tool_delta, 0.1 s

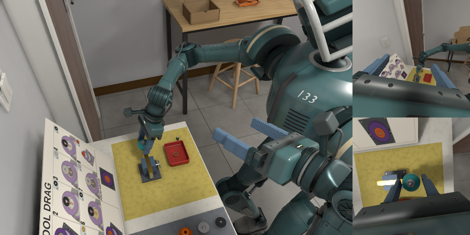R -131 764 656, -32 94 -14, -40 0 92, 53. L 109 380 360, -66 11 74, 72 38 59, 110. Base. Camera 841, -1 69 72, 100 2 0

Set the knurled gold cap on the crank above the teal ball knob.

R502500490500498495505 B500500500
